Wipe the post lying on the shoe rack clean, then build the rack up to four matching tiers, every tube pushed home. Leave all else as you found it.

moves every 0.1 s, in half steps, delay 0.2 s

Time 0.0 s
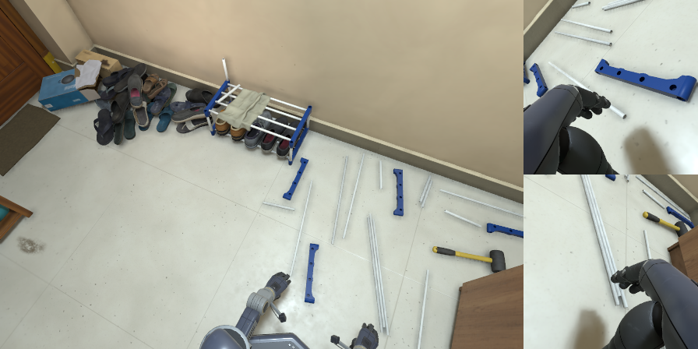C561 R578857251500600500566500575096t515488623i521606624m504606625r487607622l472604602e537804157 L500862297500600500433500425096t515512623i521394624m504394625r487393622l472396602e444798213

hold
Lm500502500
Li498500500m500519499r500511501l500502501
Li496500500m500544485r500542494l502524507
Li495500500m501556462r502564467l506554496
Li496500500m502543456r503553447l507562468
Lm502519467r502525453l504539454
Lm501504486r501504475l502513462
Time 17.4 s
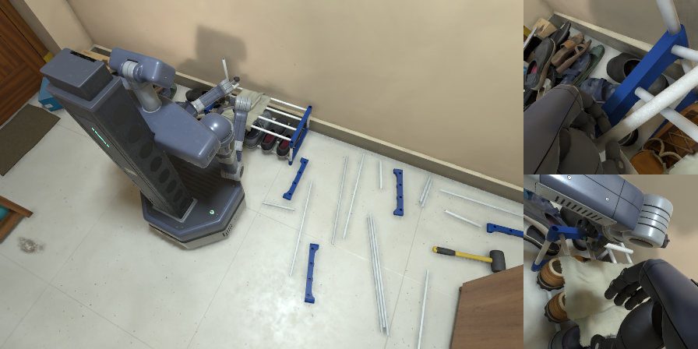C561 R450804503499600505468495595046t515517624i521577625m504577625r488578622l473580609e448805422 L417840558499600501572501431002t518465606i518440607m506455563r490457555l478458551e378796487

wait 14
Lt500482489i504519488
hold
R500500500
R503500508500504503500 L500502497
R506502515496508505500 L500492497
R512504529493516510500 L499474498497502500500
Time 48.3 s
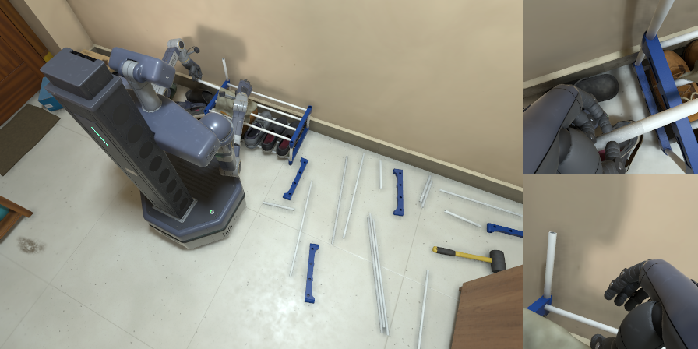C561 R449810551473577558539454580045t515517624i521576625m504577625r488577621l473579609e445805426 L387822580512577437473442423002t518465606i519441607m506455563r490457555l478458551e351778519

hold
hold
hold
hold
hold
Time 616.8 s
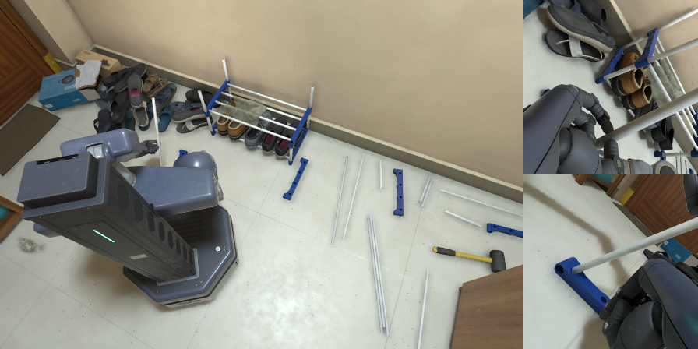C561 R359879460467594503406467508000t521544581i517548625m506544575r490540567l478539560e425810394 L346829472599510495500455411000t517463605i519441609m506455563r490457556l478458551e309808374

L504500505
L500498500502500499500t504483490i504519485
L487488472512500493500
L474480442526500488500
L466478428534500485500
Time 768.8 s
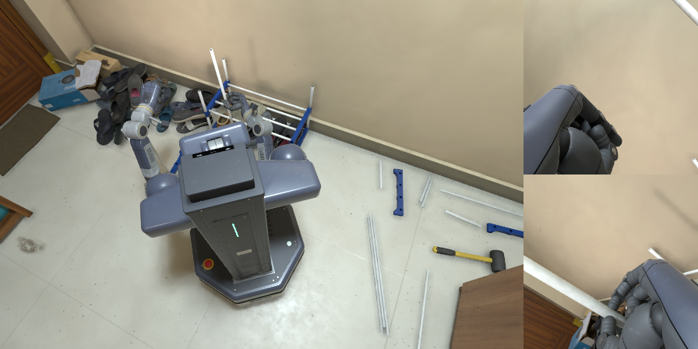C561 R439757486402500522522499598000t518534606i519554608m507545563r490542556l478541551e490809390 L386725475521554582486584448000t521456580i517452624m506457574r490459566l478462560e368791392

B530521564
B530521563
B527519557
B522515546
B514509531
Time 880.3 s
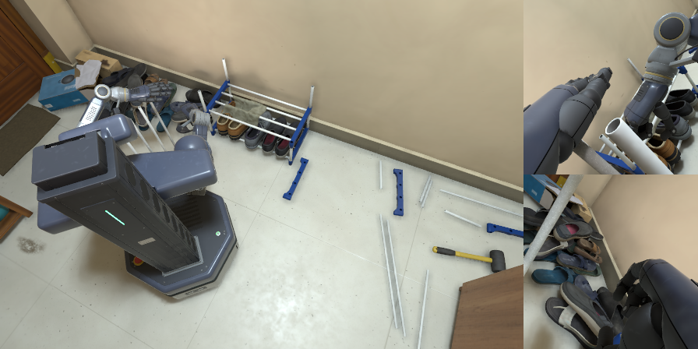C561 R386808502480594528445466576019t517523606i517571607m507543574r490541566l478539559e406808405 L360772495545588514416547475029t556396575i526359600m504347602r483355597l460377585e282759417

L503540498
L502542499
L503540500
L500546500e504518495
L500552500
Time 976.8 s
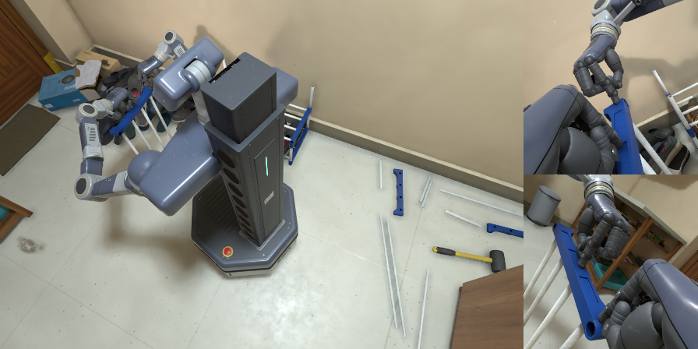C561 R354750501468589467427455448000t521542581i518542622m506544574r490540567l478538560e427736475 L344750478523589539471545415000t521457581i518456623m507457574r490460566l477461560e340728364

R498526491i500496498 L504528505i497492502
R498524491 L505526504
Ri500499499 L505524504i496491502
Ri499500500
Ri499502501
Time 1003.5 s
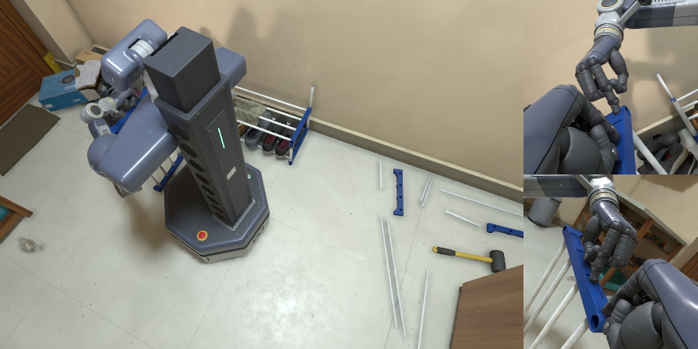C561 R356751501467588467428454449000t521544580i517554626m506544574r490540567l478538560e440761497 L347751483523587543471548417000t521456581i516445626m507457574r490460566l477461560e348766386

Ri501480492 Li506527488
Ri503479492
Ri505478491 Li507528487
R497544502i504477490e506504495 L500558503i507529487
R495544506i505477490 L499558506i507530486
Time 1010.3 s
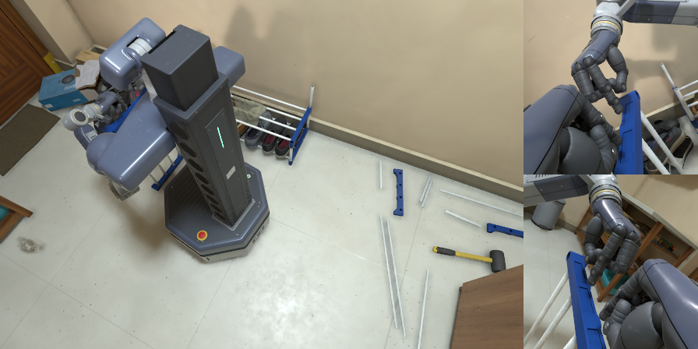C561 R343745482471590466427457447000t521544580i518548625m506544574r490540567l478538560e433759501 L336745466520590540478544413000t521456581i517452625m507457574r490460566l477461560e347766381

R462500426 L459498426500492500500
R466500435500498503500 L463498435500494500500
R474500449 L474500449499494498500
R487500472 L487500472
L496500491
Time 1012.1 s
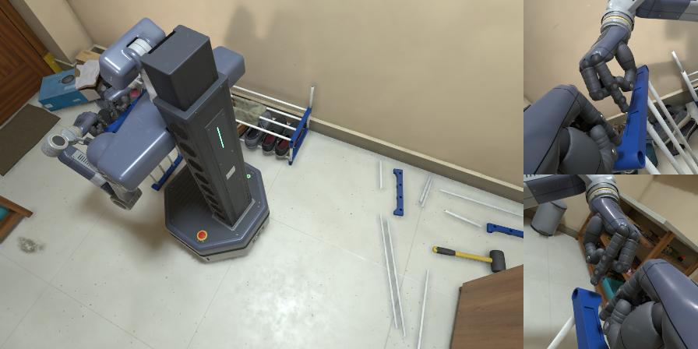C561 R331746458471589466428456446000t521544580i518548625m506544574r490540567l478538560e423759498 L322745443517589542486544411000t521456581i517452625m507457574r490460566l477461560e350768374

R502514499 L502516499
R502508499 L502508499
R500504500 L502502499
hold
hold
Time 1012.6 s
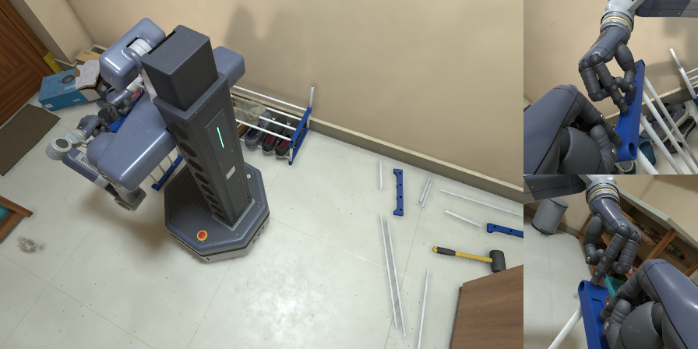C561 R331750458470589466428456446000t521544580i518548625m506544574r490540567l478538560e425761496 L323750443517589542486544411000t521456581i517452625m507457574r490460566l477461560e353770373

hold
R503506500i499500500 L500504497
R503510500 L500508497
R503514500 L500508497
R503516500 L500510497
R502520499i500497499 L500514497
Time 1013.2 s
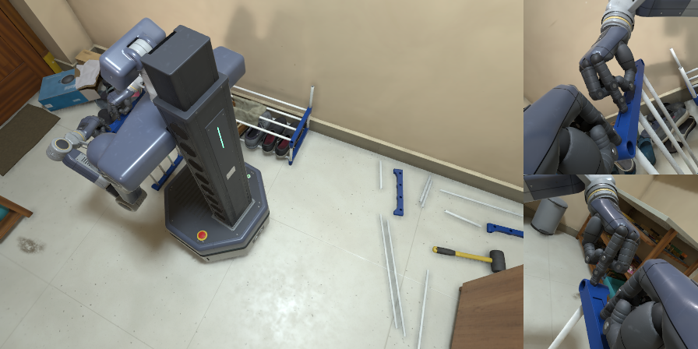C561 R331750458470589466428455447000t521544580i517550625m506544574r490540567l478538560e425762495 L323750443517589542486544411000t521456581i517451625m507457574r490460566l477461560e354770373

R502524499 L500518497
R500528500i501495498 L502522496i501503499
R500534500i501493498 L503528498i501504499
R499534498i501493498 Li501506498
Ri501490497 L501528502i501506498
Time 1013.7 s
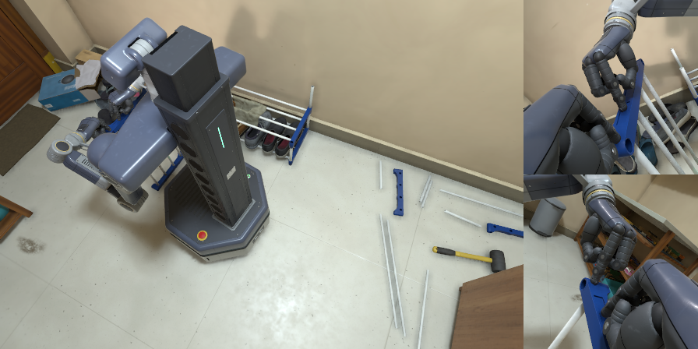C561 R332750459468588465429453447000t521544580i516553626m506544574r490540567l478538560e427762494 L323750442516589544486546412000t521456581i517447626m507457574r490460566l477461560e355770372

Ri501491497 Li501507498
Ri501490497 Li501506498
Ri502489497 Li501508498
R497536500i502489496 L501530504i501510497
R497540500i502487496 L501534502i502511497
R499544498 L503538500
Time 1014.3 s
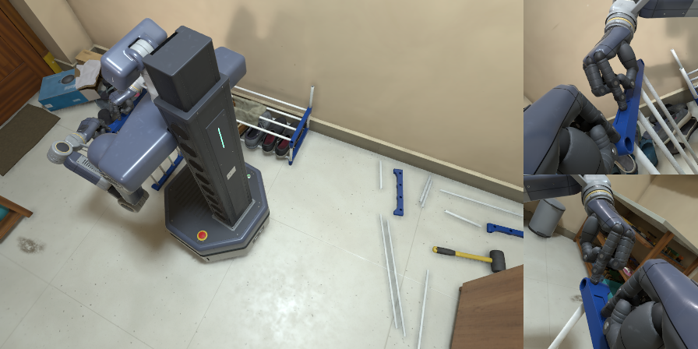C561 R332751459468588465429453447000t521544580i516553626m506544574r490540567l478538560e427763493 L323750441516588544486546412000t521456581i517447626m507457574r490460566l477461560e356771372

R498548497i502486495 L503540500i502512496
Ri503484495 L501540502
Ri503483494
Ri503481493 Li502515495
Ri503480493 L500540503i503516494
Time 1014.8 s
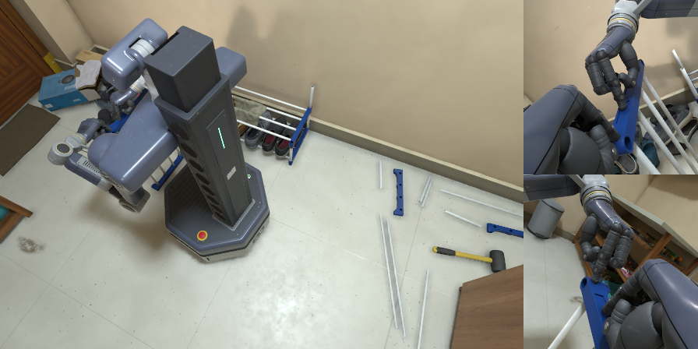C561 R333751459466587464430452448000t521544580i516557627m506544574r490540567l478538560e428764492 L323751441515588545486547413000t521456581i516446626m507457574r490460566l477461560e357771372

Ri504478492 Li503517494
R493548498i504477492 L500542503i503518493
Ri504477491
Ri504476491 Li504519493
Ri505474489 Li504520492
Ri504475489 Li502521492
Ri504476489 Li497524490
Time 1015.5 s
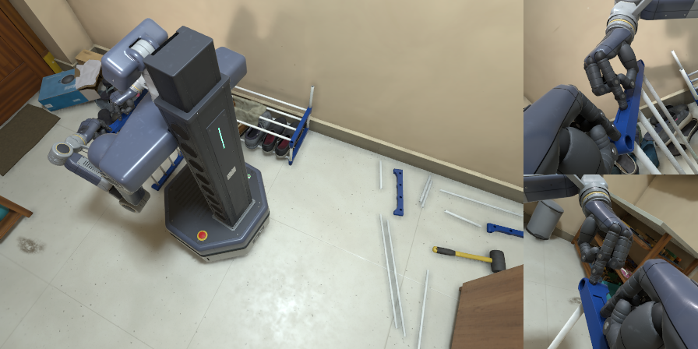C561 R333751458466587464430451448000t521544580i518551625m506544574r490540567l478538560e428764492 L323751441515588546486548413000t521456581i522445627m507457574r490460566l477461560e357771372

Li503522491
Ri506474488 Li505524490
R494548502 L491542502i505524490
R490548503i506473487 L485542504
R490548503 L484542502i506524489
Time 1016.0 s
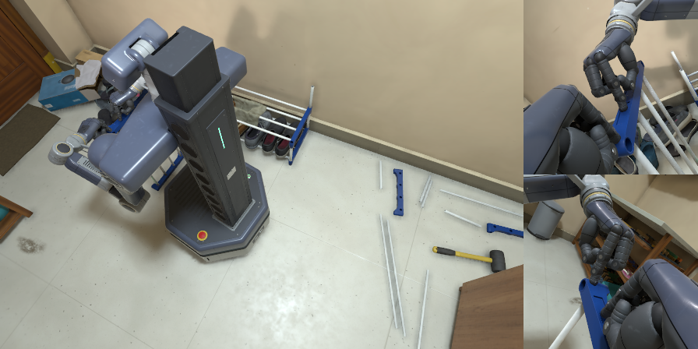C561 R333751458466587464430451448000t521544580i517552626m506544574r490540567l478538560e428764492 L323751441516588545485547413000t521456581i516448626m507457574r490460566l477461560e357771372

Ri506472486 Li505524489
Li506524489
Ri506471485 Li506525488
hold
R496550501
Ri507470484 Li506526487
L490542497
Ri507469483
Li507527486
Ri507468483
hold
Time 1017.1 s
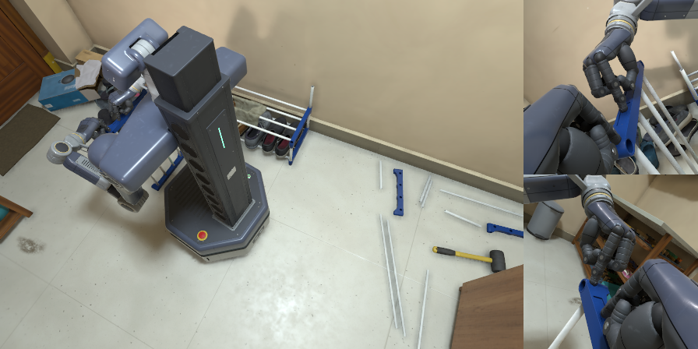C561 R331751458466587464430451448000t521544580i517551626m506544574r490540567l478538560e427763493 L322750442516588545485547413000t521456581i517450625m507457574r490460566l477461560e355770372

Li507528485
Ri507469483
L492542499
R498548504
Ri507469483
R498550504 L492544499i507528484
hold
R498550507 L493544500
Li507529484
hold
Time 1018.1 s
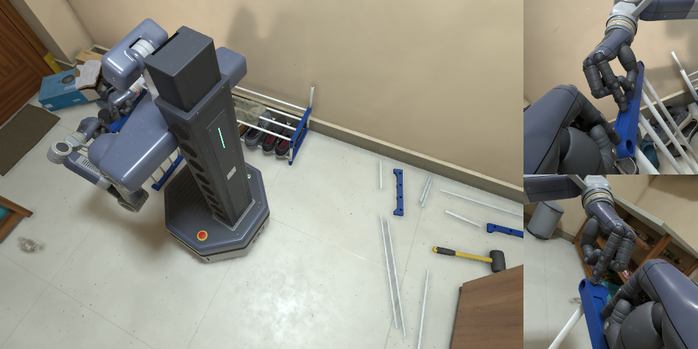C561 R332750458466587464430451448000t521544580i517551626m506544574r490540567l478538560e427763492 L323750442516588545485547413000t521456581i517450625m507457574r490460566l477461560e355770372

hold
R498550507 L493544500i508529484
hold
Li508529483
hold
Li508529483
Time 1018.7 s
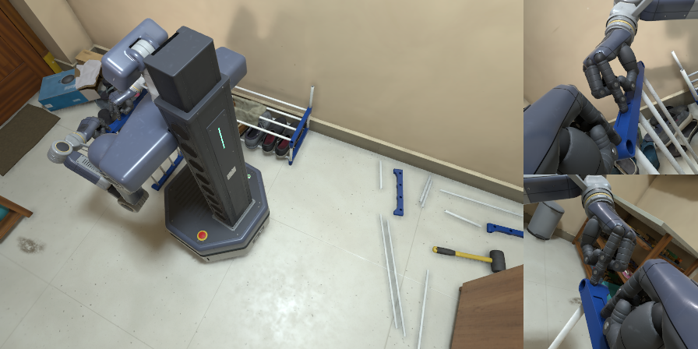C561 R332751459466587464430451448000t521544580i517552626m506544574r490540567l478538560e427763493 L323750443516588545485547413000t521456581i517451625m507457574r490460566l477461560e355770372

R496544505 L494540499
R496536505 L496532501
R495530504 L497526502
R495524504 L497520500
R497518502i507470483 L497514500
R497514502 L496510498i507524486
R498512501i506477485 L496506498i506520488
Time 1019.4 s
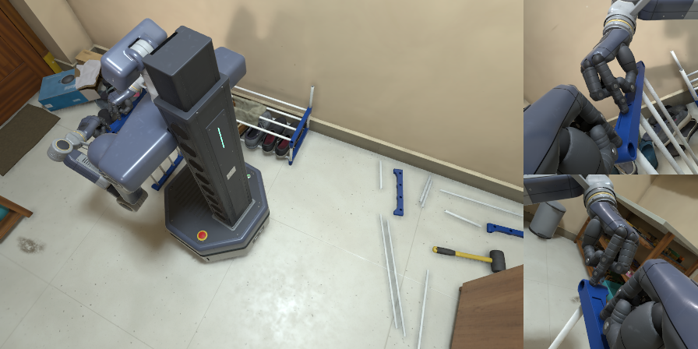C561 R331750458468588464429453447000t521544580i517547624m506544574r490540567l478538560e426763494 L323750443517588544485546412000t521456581i518455624m507457574r490460566l477461560e354770373

R498512501i506479485 L496504495
R500512500i505482487 L496504495i505518489
Ri504485489 Li505516489
Ri503488492 L498504497i505516490
Ri502492494 Li504515491
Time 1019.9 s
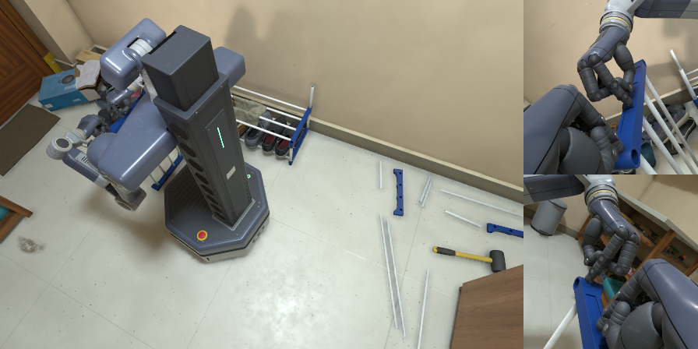C561 R331749458470589466428455447000t521542581i520532617m506544574r490540567l478538560e425761496 L323749444517589542486544412000t521457581i519463620m507457574r490460566l477461560e353770373

R501512502i502492495 Li504512493
Ri502493496 Li503510494
Ri501497498 Li503510494
R500510497i501496498 Li502509495
R500506497i501497498 L499498498
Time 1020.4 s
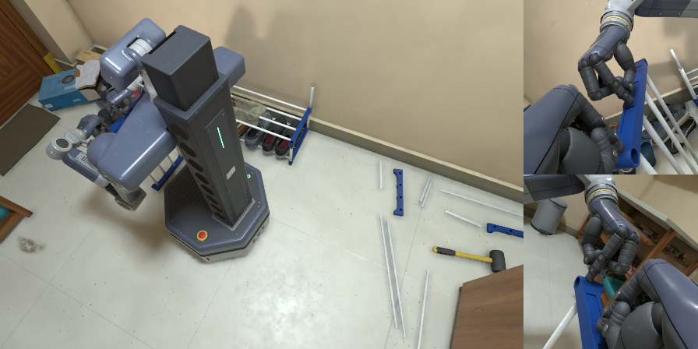C561 R331749459470589466428456447000t521542581i520532617m506544574r490540567l478538560e425761496 L323749443517589542486544411000t521458581i519462621m507457574r490460566l477461560e353770373

R500498497i500499500 L500492497i502506497
R500490497i500500501 L502484499i500501500
R500482497i499504502 L502480499i499495502
Ri499505502 Li499495502
R502496499500500500500
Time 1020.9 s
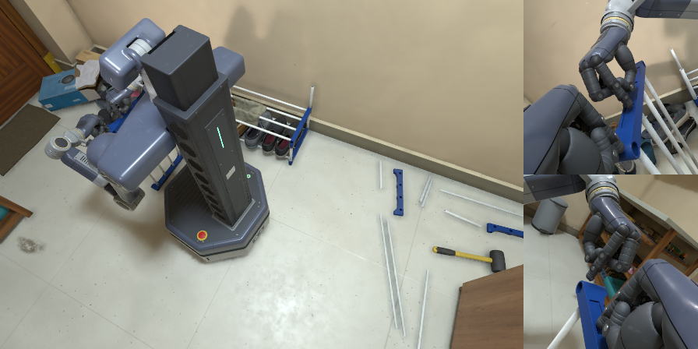C561 R331748459471589466428456446000t521542581i519539621m506544574r490540567l478538560e424761496 L323747443517589542486544411000t521458581i519461621m507457574r490460566l477461560e352769373

Ri499503501 Li499497501
hold
R502500503 L504498505
R509492516 L509492518500504500500
R519488531500498500500 L518488534501508502500
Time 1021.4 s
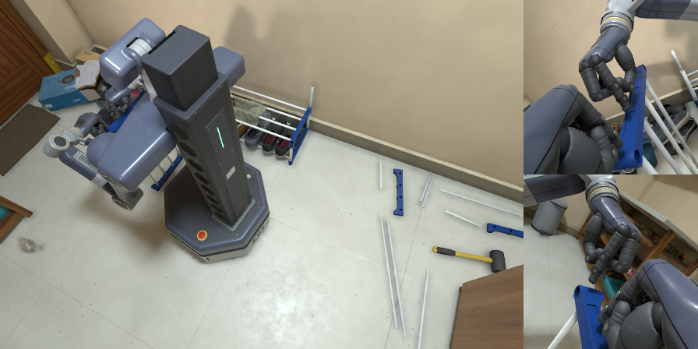C561 R331746458471589466428456447000t521543581i518543623m506544574r490540567l478538560e423760497 L323746443517589542486544411000t521457581i518456623m507457574r490460566l477461560e351769374

R529492551 L529494555501514502500
R535500566500496500500e530496513 L535502569500516500500
R538502574500496500500e531494514 L531504564500516500500
R538502569500496500500e526494511 L525502546501512502500
R532500556500496500500 L514500522
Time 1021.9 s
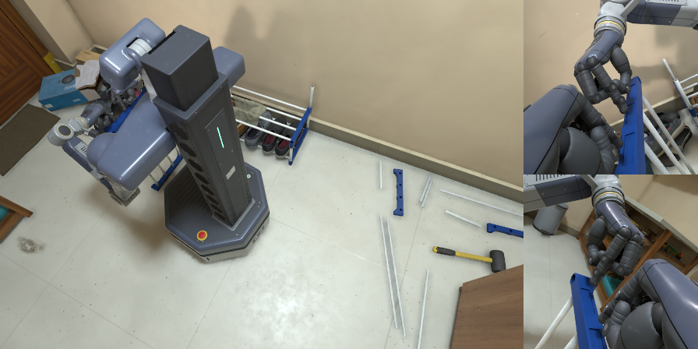C561 R337745469471589465429456445000t521543581i518543623m506544574r490540567l478538560e427759499 L329745455521589540478544413000t521457581i518456623m507457574r490460566l477461560e347767378

R524500542
R511502522502498499500
hold
hold
hold
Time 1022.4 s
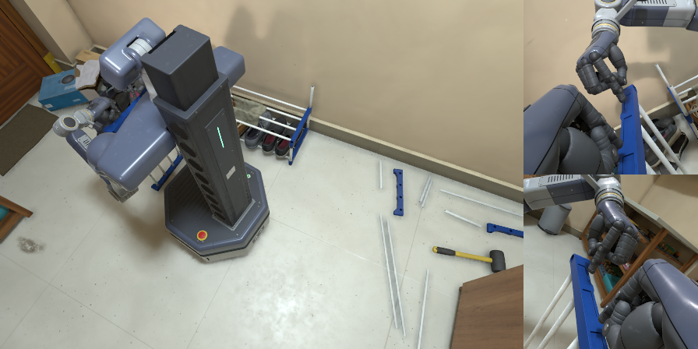C561 R344745483472589465431456443000t521543581i518543623m506544574r490540567l478538560e432758501 L332745461522589539473544414000t521457581i518456623m507457574r490460566l477461560e345766381

hold
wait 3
R496502495 L504504505
R492506493 L504508509
L503506508
hold
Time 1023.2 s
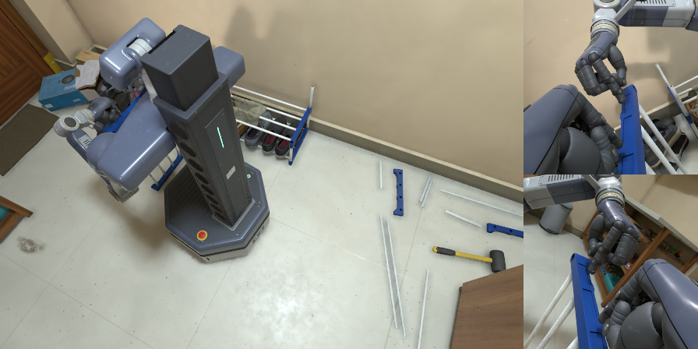C561 R343746482472589465431456443000t521543581i518543623m506544574r490540567l478538560e432758501 L332745462522589539473544415000t521457581i518456623m507457574r490460566l477461560e346766381

R500500497
hold
hold
hold
R502508499 L500510497
R503518500 L500520497
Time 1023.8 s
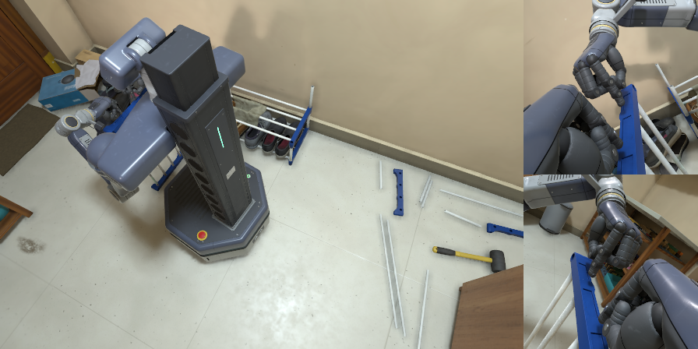C561 R343746482472589465431456443000t521543581i518543623m506544574r490540567l478538560e432758501 L332746463522589539473544414000t521457581i518456623m507457574r490460566l477461560e346766381

R503518500 L500520497
R502512499 L500514497
R500506500
Ri500502501 Li500498501
L500502500
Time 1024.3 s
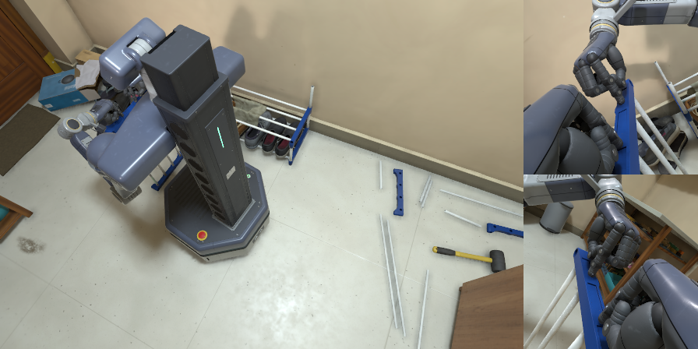C561 R343750482472589465431456443000t521543581i518543623m506544574r490540567l478538560e433760499 L332750462522589539473544415000t521457581i518456623m507457574r490460566l477461560e348767379

Ri499503501 Li499497501
Ri499504501 Li499496501
R502506499i499505502 L502506499i499495501
R503512498 L503512498
R504516499 L502516496
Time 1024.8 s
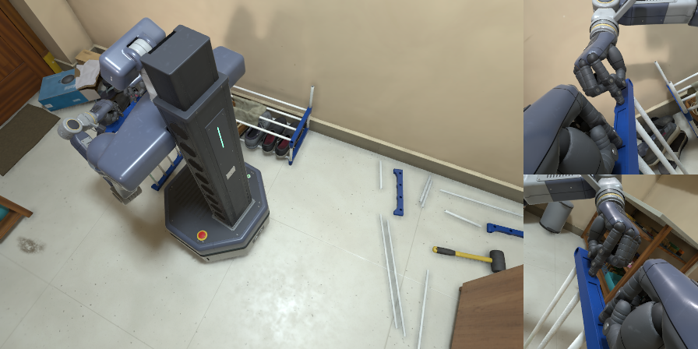C561 R343750482472589465431456443000t521543581i518545623m506544574r490540567l478538560e433760499 L332750462522589539473544415000t521456581i518455624m507457574r490460566l477461560e348767379

R502520499i499505502 L500522497i499495502
R500524500i499505501 L502526499i499495502
R499530498 L503532500i499495502
R500532497i500502501 L503534500i500497501
R500530497 L503532500i500499500
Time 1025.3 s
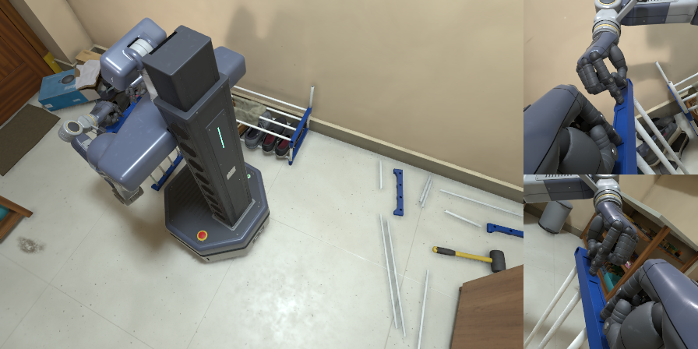C561 R344751483471589465431455443000t521544580i517549625m506544574r490540567l478538560e433761497 L332751461522589541473545415000t521456581i517450625m507457574r490460566l477461560e350768378

R499526496 L502528503
Ri500499500 L504526505
R496522495i500501500 Li500499500
Ri500499500 Li500502500
Ri500498499 L502524503
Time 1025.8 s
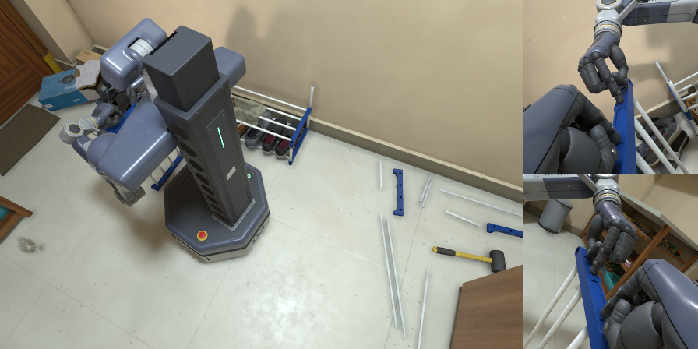C561 R344753483471589465431455444000t521544580i517551626m506544574r490540567l478538560e434762496 L332753461522589541473546415000t521456581i517448626m507457574r490460566l477461560e352769377

R499522496i500499500 L502526503i500503499
R499528496i500498499 L502530503
R496532495i500496499 L501534502
R496534495i501495498 L501538502i501504499
R496538495 L501542504i501506498
